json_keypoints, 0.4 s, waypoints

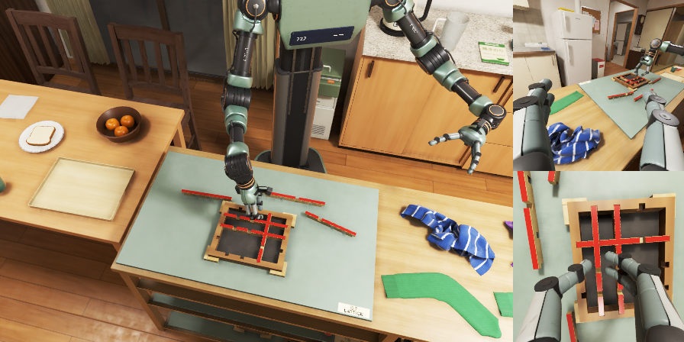R 590 -305 102, 17 24 -95, 91 -40 6, 18, tips 0 -18 145, 12 17 147, -12 17 146. L 591 347 282, 52 -85 -11, -85 -52 1, 126, tips 0 75 145, 12 -74 147, -12 -74 147. Base. Camera 1304 -434 1290, -60 10 -80, 17 99 0
{"right": {"points": [569.4, -334.6, 216.1, 572.9, -297.6, 100.4, 607.5, -312.9, 102.8], "thumb": [0.0, -18.1, 145.3], "index": [11.5, 16.9, 147.0], "middle": [-11.5, 16.8, 146.2]}, "left": {"points": [528.4, 448.9, 295.6, 528.2, 309.0, 283.0, 652.9, 385.2, 281.8], "thumb": [0.0, 75.1, 145.4], "index": [11.5, -74.1, 146.5], "middle": [-11.5, -74.1, 146.5]}, "base": [0.0, 0.0, 0.000]}

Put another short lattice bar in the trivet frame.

{"right": {"points": [571.2, -334.1, 216.3, 573.3, -297.6, 100.5, 607.5, -312.7, 102.5], "thumb": [0.0, -17.3, 145.2], "index": [11.5, 16.4, 147.0], "middle": [-11.5, 17.5, 146.6]}, "left": {"points": [528.5, 448.4, 295.6, 528.3, 308.5, 283.0, 652.9, 384.7, 281.9]}, "base": [11.1, 2.9, 0.088]}
